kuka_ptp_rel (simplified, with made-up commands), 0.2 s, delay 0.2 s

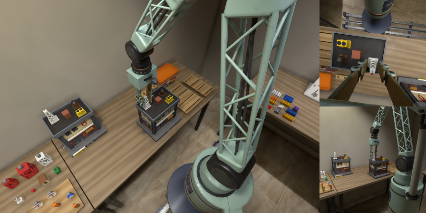R joints 43 14 129 -1 37 1, 407 -352 230, -1 -1 -100, 68 73 -1, 43. Torso joints 30. Base. Camera 308 202 930, 2 -60 -80, -100 -4 1

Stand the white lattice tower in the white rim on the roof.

PTP_REL {A1 0.05, A2 -2.48, A3 -2.35, A4 0.07, A5 4.82, A6 -0.15}
